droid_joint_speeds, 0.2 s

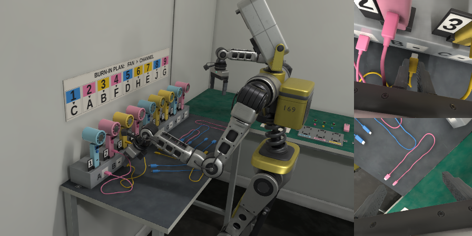R joints 96 73 -93 107 93 -92 -23, 405 -358 226, 0 0 -100, 83 -55 0, 110. L joints 15 12 10 94 14 -79 -6, 525 339 46, 53 2 -85, 4 -100 0, 16. Torso joints 460. Base. Camera -254 1376 808, 43 -82 -39, -87 -49 6

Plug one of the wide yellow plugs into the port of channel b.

[0.00, 0.00, 0.00, 0.00, 0.00, 0.00, 0.00, 0.00, 0.13, 0.00, -0.03, -0.14, -0.03, -0.03, 0.02, 0.93, 0.000, 0.000, 0.000, 0.00]
